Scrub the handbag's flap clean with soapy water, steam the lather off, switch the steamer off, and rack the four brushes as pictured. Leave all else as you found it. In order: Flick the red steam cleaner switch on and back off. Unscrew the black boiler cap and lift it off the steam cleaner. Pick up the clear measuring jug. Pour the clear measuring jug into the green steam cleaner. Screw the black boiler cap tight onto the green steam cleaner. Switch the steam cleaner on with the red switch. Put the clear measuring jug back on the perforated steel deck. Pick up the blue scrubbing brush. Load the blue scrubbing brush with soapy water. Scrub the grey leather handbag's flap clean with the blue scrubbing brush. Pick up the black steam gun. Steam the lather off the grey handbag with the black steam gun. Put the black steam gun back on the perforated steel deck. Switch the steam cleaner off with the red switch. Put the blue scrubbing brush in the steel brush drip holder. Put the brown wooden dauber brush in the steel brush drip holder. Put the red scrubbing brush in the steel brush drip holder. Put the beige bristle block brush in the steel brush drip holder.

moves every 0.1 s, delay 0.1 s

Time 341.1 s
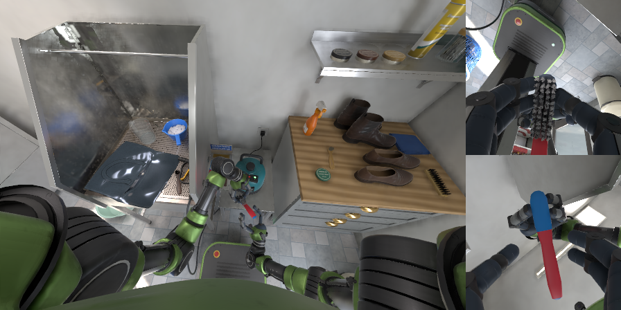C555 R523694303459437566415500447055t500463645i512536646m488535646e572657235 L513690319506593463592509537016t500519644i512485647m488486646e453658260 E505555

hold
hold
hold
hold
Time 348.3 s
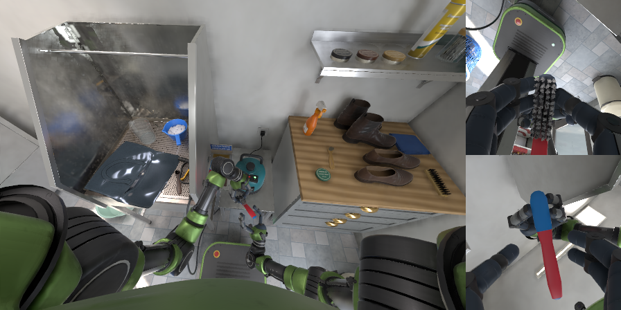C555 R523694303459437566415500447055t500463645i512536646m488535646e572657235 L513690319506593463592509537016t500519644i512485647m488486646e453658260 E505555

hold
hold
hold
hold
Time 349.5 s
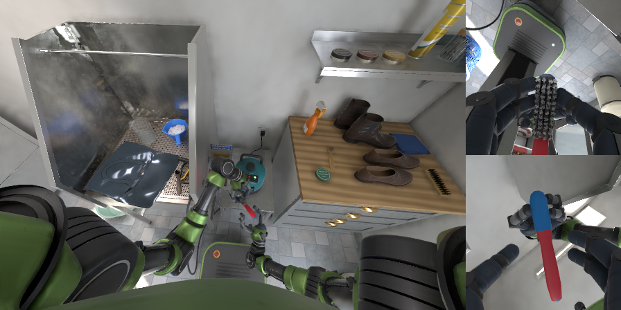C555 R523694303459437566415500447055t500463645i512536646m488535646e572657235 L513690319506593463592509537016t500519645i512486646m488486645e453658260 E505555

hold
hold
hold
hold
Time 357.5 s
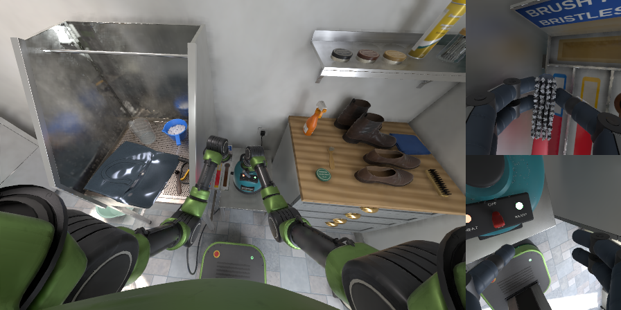C555 R538715363541591489588458477065t500458645i512541646m488540646e550650281 L474686375451580534584554493016t500519645i512485646m488486645e459654278 E505555

hold
hold
hold
hold
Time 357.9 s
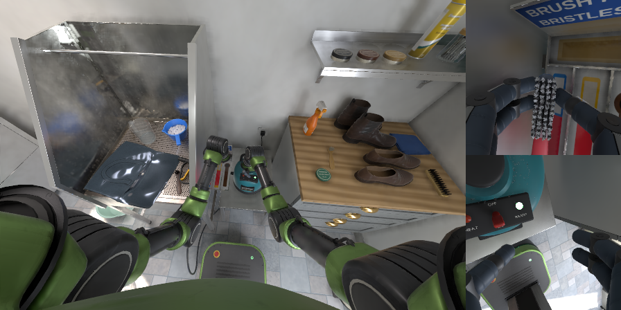C555 R538715363541591489588458477065t500458645i512541646m488540646e550650281 L474686375451580534584554493016t500519645i512485646m488486645e459654278 E505555

hold
hold
hold
hold
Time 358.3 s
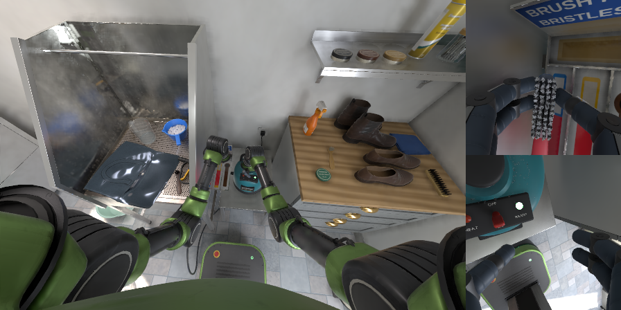C555 R538715363541591489588458477065t500458645i512541646m488540646e550650281 L475686375451580534584554493016t500519645i512485646m488486645e459654278 E505555

hold
hold
hold
hold
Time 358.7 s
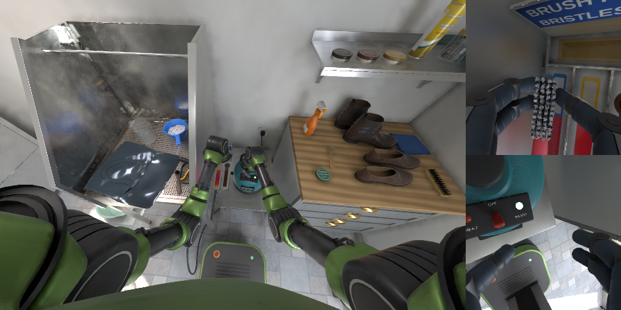C555 R538715363541591489588458477065t500458645i512541646m488540646e550650281 L474686375451580534584554493016t500519645i512485646m488486645e459654278 E505555

hold
hold
hold
hold
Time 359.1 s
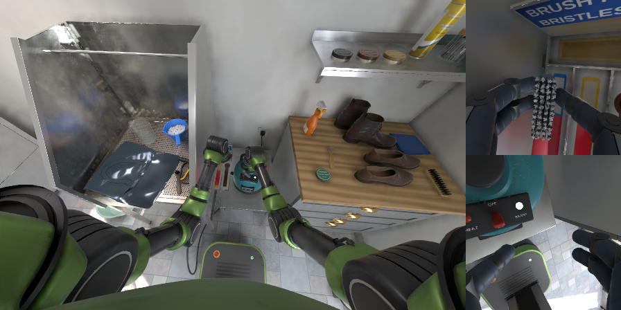C555 R538715363541591489588458477065t500458645i512541646m488540646e550650281 L474686375451580534584554493016t500519645i512485646m488486645e459654278 E505555

hold
hold
R501506499
R501513500
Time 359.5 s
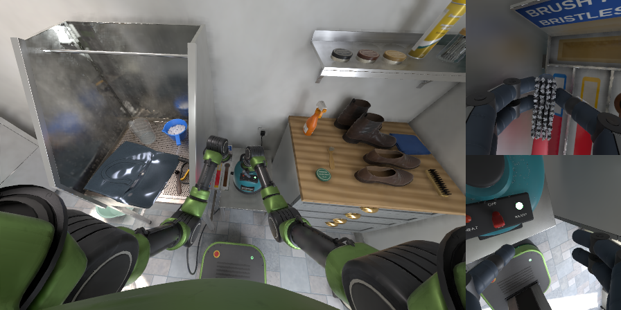C555 R538716363541591489588458477065t500458645i512541646m488540646e550650281 L475686375451580534584554493016t500519645i512485646m488486645e459654278 E505555

R502519500
R501520500
R501520500
R501519501
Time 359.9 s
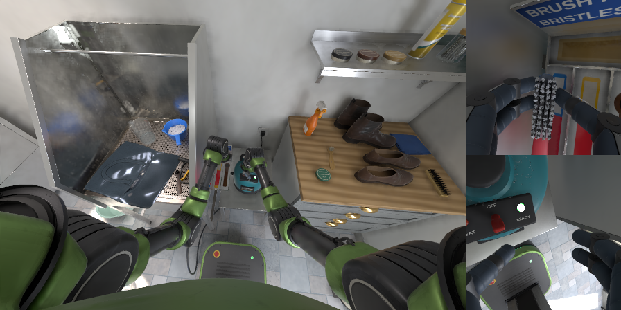C555 R538722363541590489587457477065t500458645i512541646m488540646e550649282 L474686375451580534584554493016t500519645i512485646m488486645e459654278 E505555

R502514504
R502508508
R501503511
R501501512
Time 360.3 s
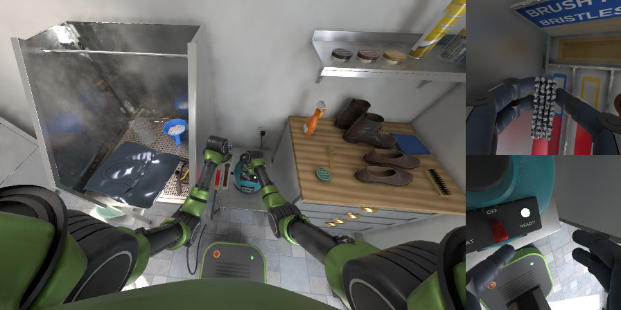C555 R539726365541591489587457477065t500458645i512541646m488540646e549647285 L475686375451580534584554493016t500519645i512485646m488486645e459654278 E505555

R501498512
R501494511
R501486505t500498500 L500500500
R500477499
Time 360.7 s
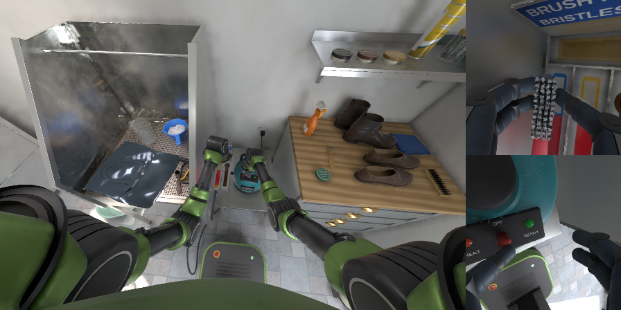C555 R539725369541591489588458477065t500458645i512541646m488540646e549645289 L475686375451580534584554493016t500519645i512485646m488486645e459654278 E505555

R500470494
R500469492
R500477494
hold
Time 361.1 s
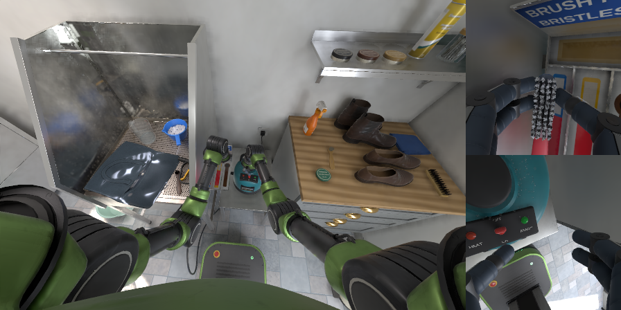C555 R539716367541591489588458477066t500458645i512541646m488540646e550647285 L474686375451580534584554493016t500519645i512485646m488486645e459654278 E505555

R500495499
hold
hold
hold
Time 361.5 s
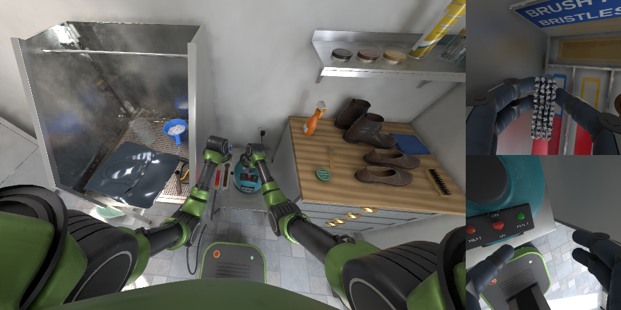C555 R539715367541591489588458477066t500458645i512541646m488540646e550647285 L474686375451580534584554493016t500519645i512485646m488486645e459654278 E505555

Lt500480491m500514495
hold
hold
hold
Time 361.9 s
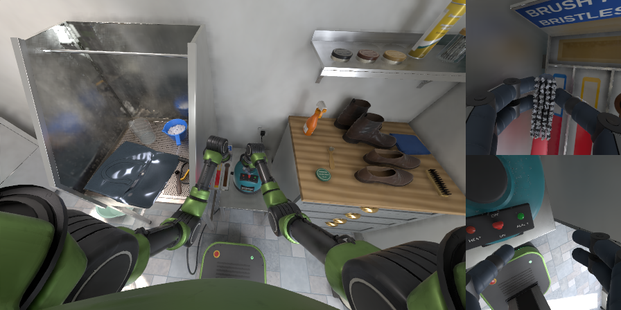C555 R539715367541591489588458477066t500458645i512541646m488540646e550647285 L474686375451580534584554493016t500518644i512485647m488485646e459654278 E505555

hold
hold
hold
hold
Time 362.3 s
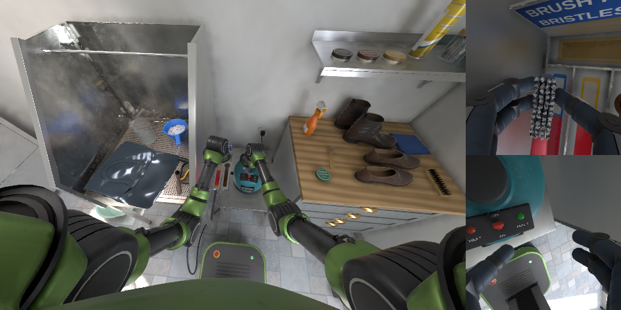C555 R539715367541591489588458477066t500458645i512541646m488540646e550647285 L474686375451580534584554493016t500518644i512485647m488485646e459654278 E505555

hold
hold
hold
hold
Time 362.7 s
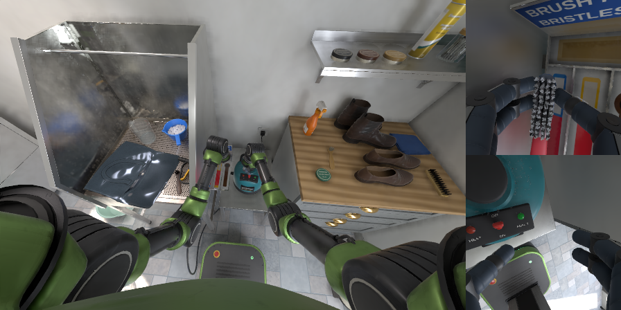C555 R539715367541591489588458477066t500458645i512541646m488540646e550647285 L474686375451580534584554493016t500518644i512485647m488485646e459654278 E505555

hold
hold
hold
hold
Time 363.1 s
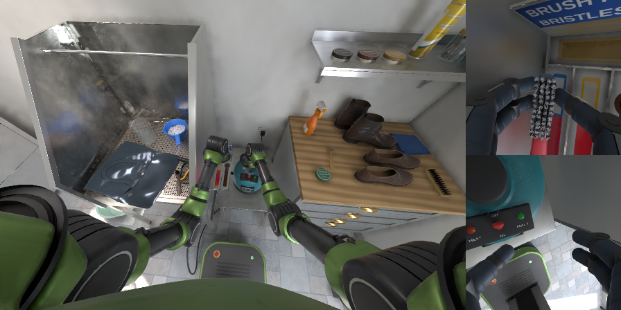C555 R539715367541591489588458477066t500458645i512541646m488540646e550647285 L474686375451580534584554493016t500518644i512485647m488485646e459654278 E505555

hold
hold
hold
hold
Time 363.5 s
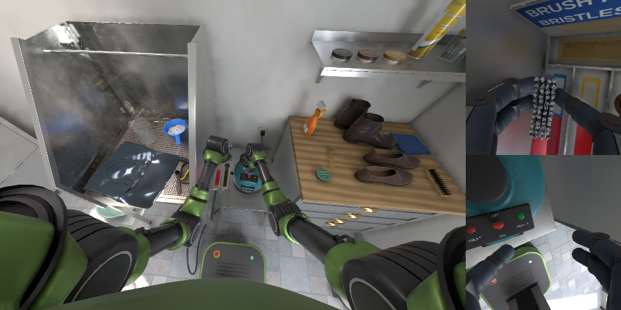C555 R539715367541591489588458477066t500458645i512541646m488540646e550647285 L474686375451580534584554493016t500518644i512485647m488485646e459654278 E505555

hold
hold
hold
hold
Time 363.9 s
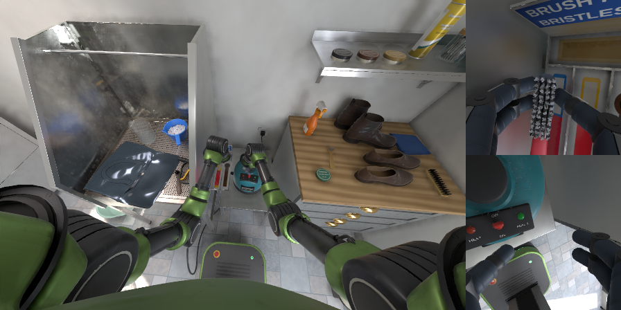C555 R539715367541591489588458477066t500458645i512541646m488540646e550647285 L474686375451580534584554493016t500518644i512485647m488485646e459654278 E505555

hold
hold
hold
hold
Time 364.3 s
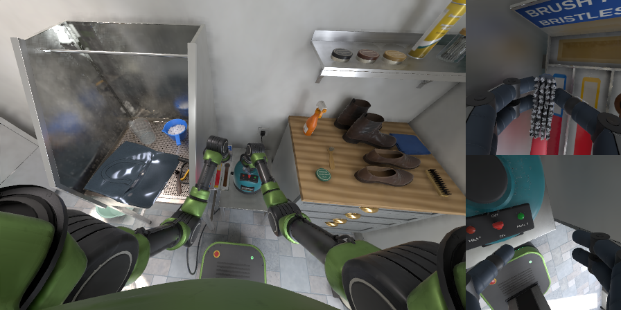C555 R539715367541591489588458477066t500458645i512541646m488540646e550647285 L474686375451580534584554493016t500518644i512485647m488485646e459654278 E505555

hold
hold
hold
hold
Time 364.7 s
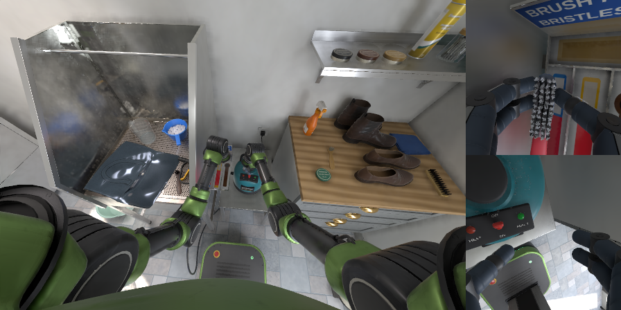C555 R539715367541591489588458477066t500458645i512541646m488540646e550647285 L474686375451580534584554493016t500518644i512485647m488485646e459654278 E505555

hold
hold
hold
hold
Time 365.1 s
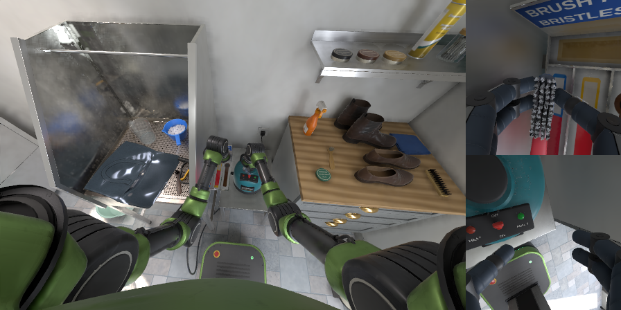C555 R539715367541591489588458477066t500458645i512541646m488540646e550647285 L474686375451580534584554493016t500518644i512485647m488485646e459654278 E505555

Lt500481492m500515493
hold
hold
hold
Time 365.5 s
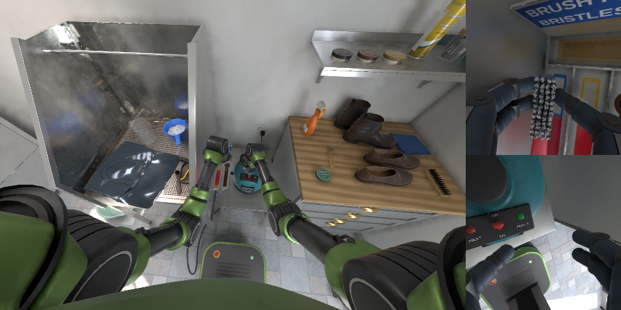C555 R539715367541591489588458477066t500458645i512541646m488540646e550647285 L474686375451580534584554493016t500518644i512485647m488485646e459654278 E505555

hold
hold
hold
hold
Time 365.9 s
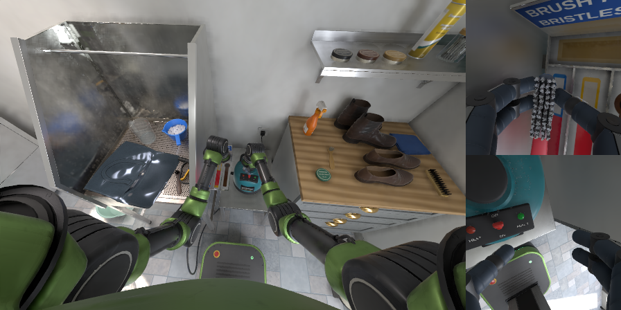C555 R539715367541591489588458477066t500458645i512541646m488540646e550647285 L474686375451580534584554493016t500518644i512485647m488485646e459654278 E505555

hold
hold
hold
hold
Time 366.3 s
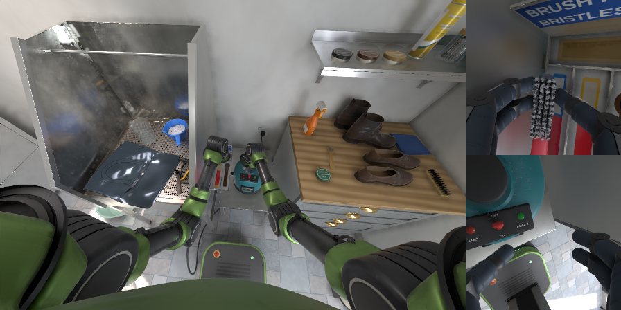C555 R539715367541591489588458477066t500458645i512541646m488540646e550647285 L474686375451580534584554493016t500518644i512485647m488485646e459654278 E505555

hold
hold
hold
hold
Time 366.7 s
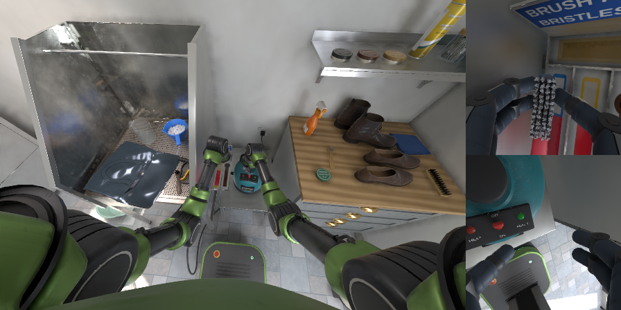C555 R539715367541591489588458477066t500458645i512541646m488540646e550647285 L474686375451580534584554493016t500518644i512485647m488485646e459654278 E505555

hold
hold
hold
hold
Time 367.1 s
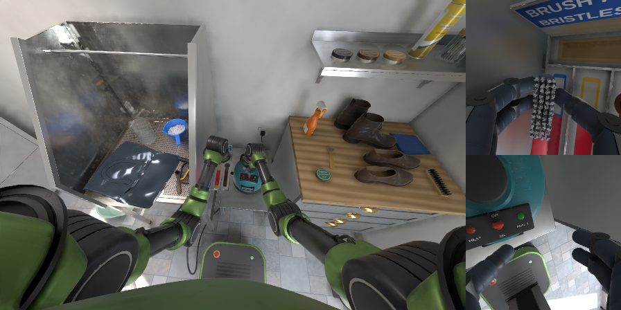C555 R539715367541591489588458477066t500458645i512541646m488540646e550647285 L474686375451580534584554493016t500518644i512485647m488485646e459654278 E505555

hold
hold
hold
hold
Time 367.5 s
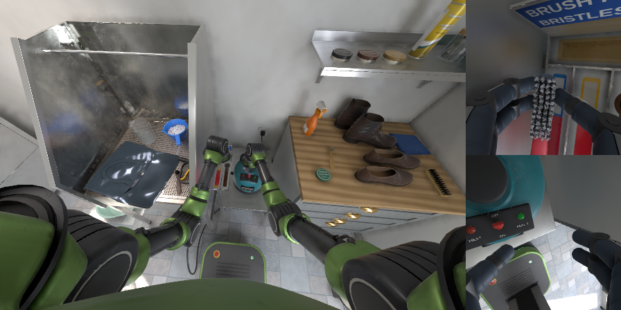C555 R539715367541591489588458477066t500458645i512541646m488540646e550647285 L474686375451580534584554493016t500518644i512485647m488485646e459654278 E505555

hold
hold
hold
hold
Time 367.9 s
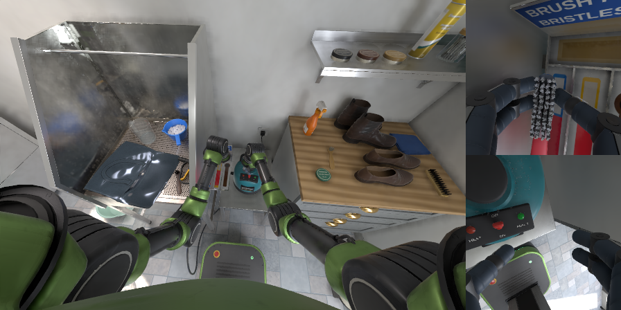C555 R539715367541591489588458477066t500458645i512541646m488540646e550647285 L474686375451580534584554493016t500518644i512485647m488485646e459654278 E505555

hold
hold
hold
hold
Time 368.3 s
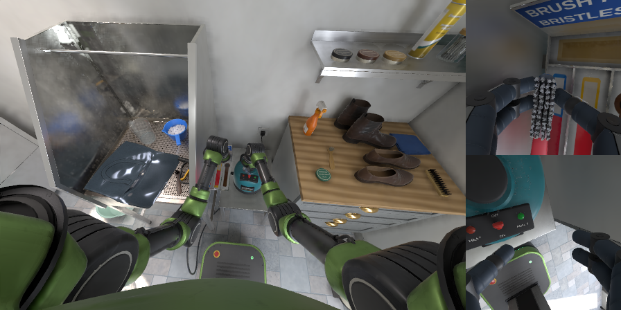C555 R539715367541591489588458477066t500458645i512541646m488540646e550647285 L474686375451580534584554493016t500518644i512485647m488485646e459654278 E505555

hold
hold
hold
hold
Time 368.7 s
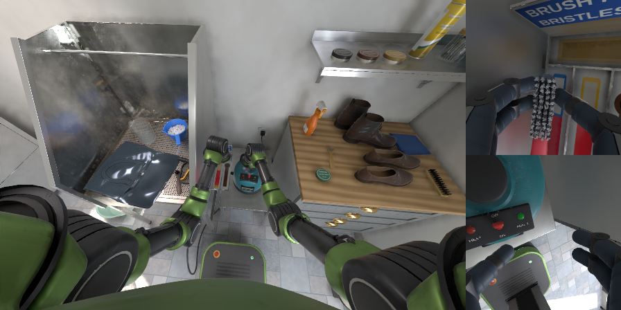C555 R539715367541591489588458477066t500458645i512541646m488540646e550647285 L474686375451580534584554493016t500518644i512485647m488485646e459654278 E505555

hold
hold
hold
hold
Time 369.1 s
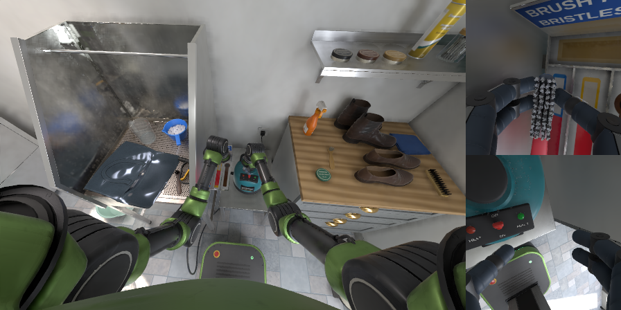C555 R539715367541591489588458477066t500458645i512541646m488540646e550647285 L474686375451580534584554493016t500518644i512485647m488485646e459654278 E505555

hold
hold
hold
hold
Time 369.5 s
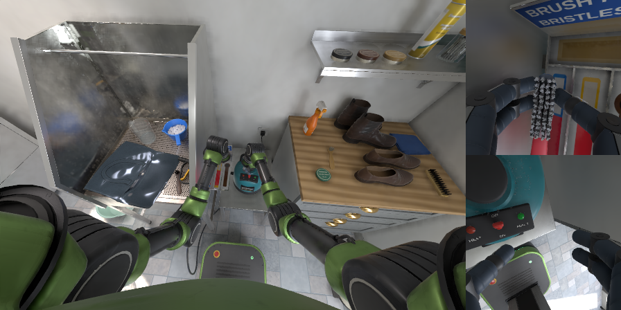C555 R539715367541591489588458477066t500458645i512541646m488540646e550647285 L474686375451580534584554493016t500518644i512485647m488485646e459654278 E505555

hold
hold
hold
hold
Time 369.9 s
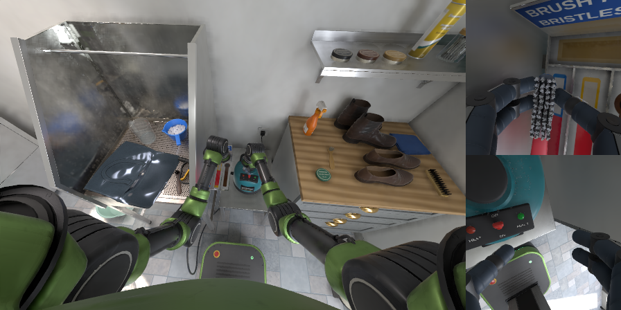C555 R539715367541591489588458477066t500458645i512541646m488540646e550647285 L474686375451580534584554493016t500518644i512485647m488485646e459654278 E505555

hold
hold
hold
hold
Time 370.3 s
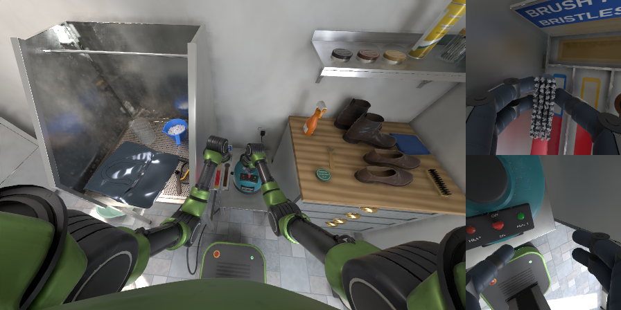C555 R539715367541591489588458477066t500458645i512541646m488540646e550647285 L474686375451580534584554493016t500518644i512485647m488485646e459654278 E505555

hold
hold
hold
hold
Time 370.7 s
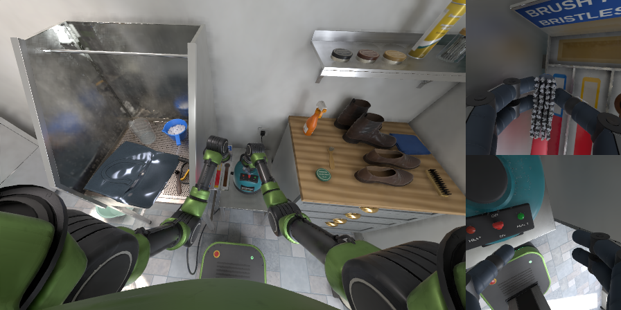C555 R539715367541591489588458477066t500458645i512541646m488540646e550647285 L474686375451580534584554493016t500518644i512485647m488485646e459654278 E505555

hold
L501507499i500516493m500515494
L502514498501499500500
L502518498
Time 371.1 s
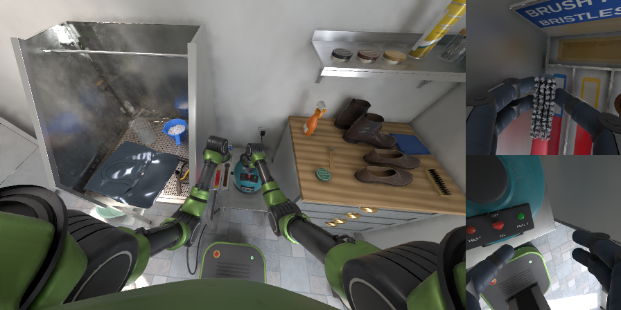C555 R539715367541591489588458477066t500458645i512541646m488540646e550647285 L475688375451580534584554493016t500518644i512485646m488485646e459654278 E505555

L501516498
L500513499
L500510499
L500506499
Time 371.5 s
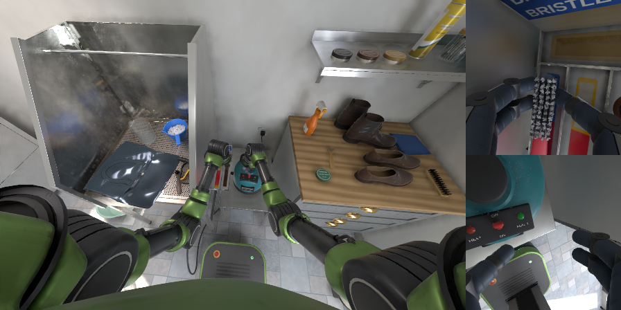C555 R539715367541591489588458477066t500458645i512541646m488540646e550647285 L475693375451580535584554494016t500518644i512485646m488485646e458655277 E505555

hold
Lt500483493i500517493m500516493
hold
hold
